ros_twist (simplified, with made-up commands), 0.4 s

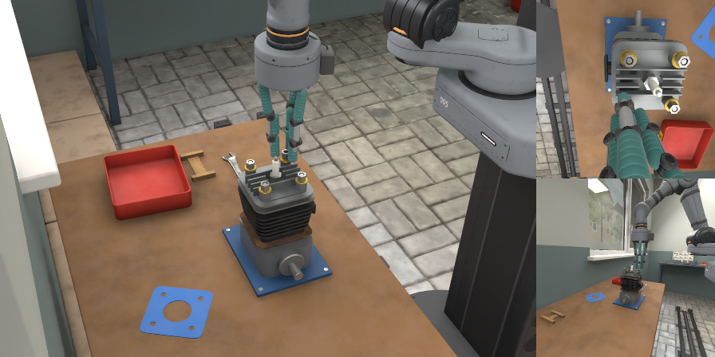R 477 -13 198, 0 -1 -100, 72 70 -1, 21. Base. Camera 863 844 852, -30 -74 -61, -92 38 0

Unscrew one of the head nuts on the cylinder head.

twist: {linear: {x: 0.001, y: 0.001, z: 0.000}, angular: {x: 0.00, y: 0.00, z: -0.26}}
gripper: {position: 0.021}
cmd_vel: {linear: {x: 0.000, y: 0.000}, angular: {z: 0.000}}
